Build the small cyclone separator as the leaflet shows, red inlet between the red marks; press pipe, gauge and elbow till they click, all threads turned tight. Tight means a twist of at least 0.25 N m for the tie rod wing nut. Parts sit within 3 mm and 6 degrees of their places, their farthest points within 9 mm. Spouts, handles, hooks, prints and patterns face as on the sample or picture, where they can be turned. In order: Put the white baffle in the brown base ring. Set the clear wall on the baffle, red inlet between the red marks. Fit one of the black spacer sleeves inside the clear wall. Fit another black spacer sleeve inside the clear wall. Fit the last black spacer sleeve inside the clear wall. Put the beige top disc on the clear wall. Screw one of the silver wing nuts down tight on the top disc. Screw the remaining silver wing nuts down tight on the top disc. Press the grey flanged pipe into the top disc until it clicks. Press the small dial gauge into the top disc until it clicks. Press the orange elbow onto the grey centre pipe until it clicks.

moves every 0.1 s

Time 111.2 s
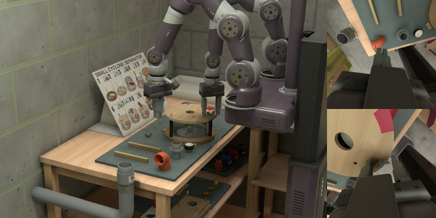C520 R549690756500600500595500531049e565564754 L493670695500600500585500553002e528553682

R502500500500440500500
R502499500500440500500
R501499500500440500500
R501499500501440500500
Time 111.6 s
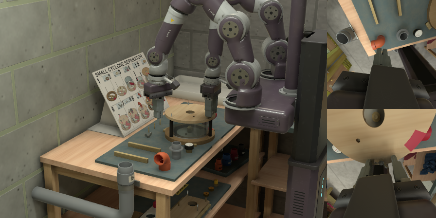C520 R549690756500600500535500594049e565564754 L493670695500600500585500553002e528553682

R501499500501440500500
R501499499500440500500
R501500500500440500500
R501500500501440500500
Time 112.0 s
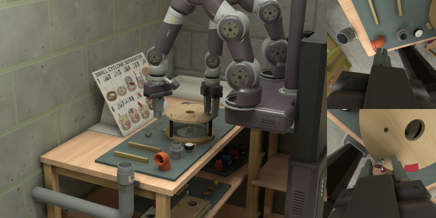C520 R549690756500600500448500585049e565564754 L493670695500600500585500553002e528553682

R501499500501440500500e500499500
R501499500500440500500
R501499500500440500500e502500501 Le499500500
R502500500500440500500
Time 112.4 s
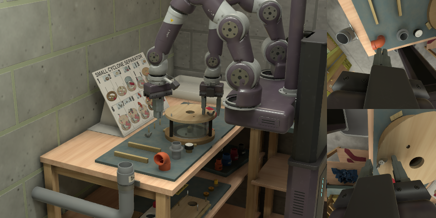C520 R549690755500600500401500512049e564564754 L493670695500600500585500553002e528553682

R502499500500440500500
R501499500500441500500
R501499500500441501500
R501500500500440501500
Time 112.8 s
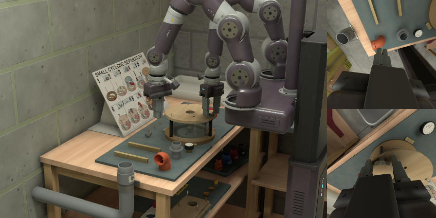C520 R549690755500600500421500439049e565564754 L493670695500600500585500553002e528553682

R501500500501441500500
R501499500501460500500
R501499500500484500500
hold
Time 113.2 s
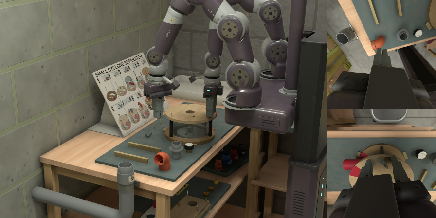C520 R549690756500600500468500405049e565564754 L493670695500600500585500553002e528553682

hold
R501499500500501501460
R501499500500501501460
R501499499500500500463
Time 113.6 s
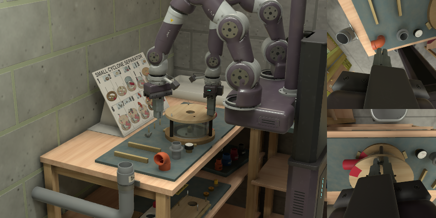C520 R549690756500600500468500405013e565564754 L493670695500600500585500553002e528553682

hold
R501500500500501500500
R501500500500513500500
R501500500500529500500
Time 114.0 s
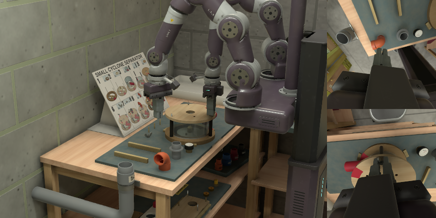C520 R549690756500600500455500411012e565564754 L493670695500600500585500553002e528553682

R501500500500537500500
R501500500499538500500
R501500500500530500500
R501499500500487500500
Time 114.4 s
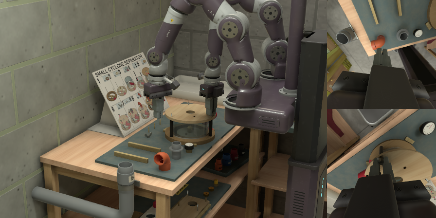C520 R549690756500600500423500437012e565564754 L493670695500600500585500553002e528553682

hold
hold
hold
hold
R501499500500509500500
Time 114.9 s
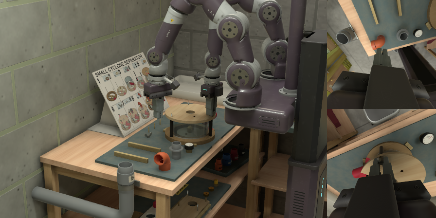C520 R549690756500600500435500424012e564564754 L493670695500600500585500553002e528553682

R501499500500519500500
R501499500500523500500
R501499500500522500500
R501499500500514500500
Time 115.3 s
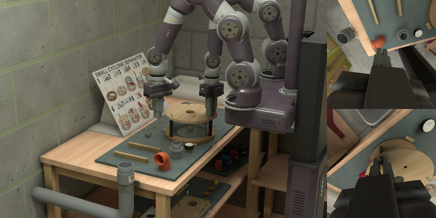C520 R549690756500600500416500445012e564564754 L493670695500600500585500553002e528553682

R502499500500506500500
hold
hold
R502499500500501500518
